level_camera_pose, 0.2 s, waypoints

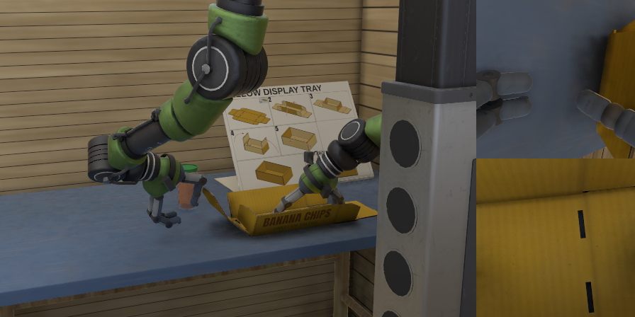R 157 472 1360, -17 84 51, 94 -3 35, 126, tips 0 -89 137, 12 82 142, -12 88 138. L -116 430 1244, 37 83 41, 80 -51 31, 34, tips 0 25 128, 12 -26 130, -12 -27 130. Base. Camera 1263, 0 24 97, 100 1 0
R539618590483584551594497535126t500500500i500500500m500500500 L471608561537583541580449531034t500500500i500500500m500500500 B500500500

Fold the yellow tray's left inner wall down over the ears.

R540622589487585551593493536126t500504503m500494504 L480603564541577549575441529046t500507501i500495500m500495500
